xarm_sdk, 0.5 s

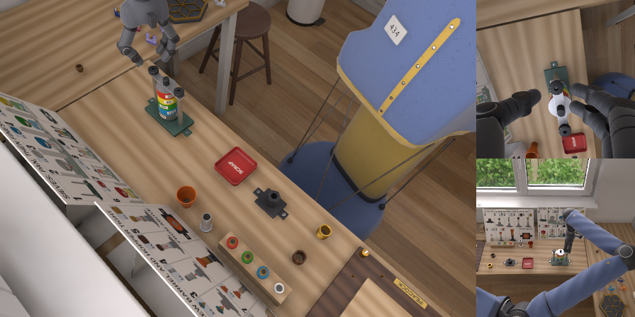R 697 -331 954, 0 0 -100, -100 -6 0, 43, tips 0 -34 176, 15 31 177, -15 33 178. Base. Camera 894 359 1621, -33 -41 -85, -87 48 11
arm.set_servo_cartesian([697.4, -330.6, 953.8, 179.8, -0.1, -86.7])
arm.set_gripper_position(242)
arm.move_thumb(0.0, -33.7, 176.4)
arm.move_index(15.2, 31.4, 177.2)
arm.move_middle(-15.2, 32.9, 178.3)
base.move(0.0, 0.0, 0.0)

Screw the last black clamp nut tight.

arm.set_servo_cartesian([642.2, -303.7, 1044.1, 179.8, 0.0, -86.7])
arm.set_gripper_position(779)
arm.move_thumb(0.0, -87.6, 176.9)
arm.move_index(15.2, 81.3, 178.7)
arm.move_middle(-15.2, 81.2, 178.8)
